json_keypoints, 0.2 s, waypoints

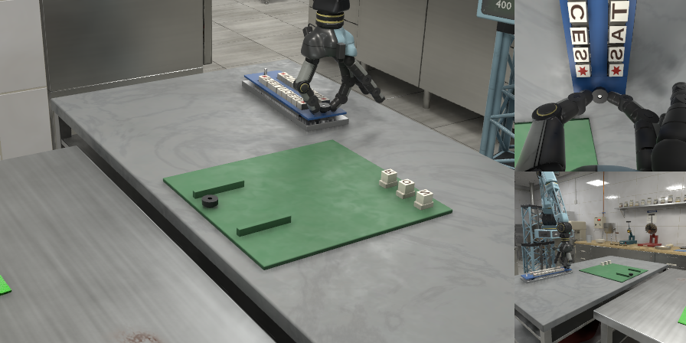R 464 -308 54, 1 0 -100, -90 43 -1, 22, tips 0 -25 175, 30 121 160, 0 21 177, -30 121 160. Camera 1883 733 702, -68 -60 -42, -66 75 2
{"arm": {"points": [463.4, -308.7, 173.9, 483.3, -317.6, 54.0, 445.2, -299.2, 53.8], "thumb": [0.0, -24.6, 174.8], "index": [30.3, 120.9, 160.2], "middle": [0.0, 21.0, 177.0], "ring": [-30.3, 121.1, 160.2]}}

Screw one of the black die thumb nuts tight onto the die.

{"arm": {"points": [463.1, -308.8, 173.6, 473.9, -317.7, 53.6, 454.4, -299.7, 53.5], "thumb": [0.0, -7.1, 168.3], "index": [30.3, 113.0, 166.1], "middle": [0.0, -5.5, 165.6], "ring": [-30.3, 113.2, 166.0]}}
